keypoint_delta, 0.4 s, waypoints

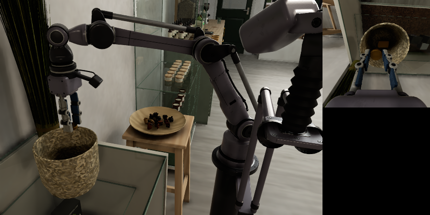R -242 347 599, 0 100 0, -22 0 -98, 33. Camera 1464, 1 44 90, 100 -3 0

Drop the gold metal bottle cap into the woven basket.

R487503475496500490500500508
